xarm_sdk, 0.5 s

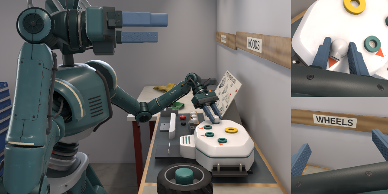R 375 -398 544, 97 22 -7, 23 -94 25, 110. L 554 254 149, 41 -58 -70, -81 -59 1, 31. Base. Camera 423 -925 550, -14 96 -24, 99 13 -7
right.set_servo_cartesian([375.0, -398.0, 544.5, 105.7, -74.8, 87.4])
right.set_gripper_position(850)
left.set_servo_cartesian([554.4, 253.7, 148.7, 179.3, -45.5, -53.5])
left.set_gripper_position(236)
base.move(0.0, 0.0, 0.0)

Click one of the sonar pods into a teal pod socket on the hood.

right.set_servo_cartesian([373.9, -398.3, 544.8, 105.5, -74.8, 87.7])
left.set_servo_cartesian([553.4, 254.6, 156.7, 180.1, -46.2, -54.5])
left.set_gripper_position(359)
base.move(0.0, -0.1, 0.0)
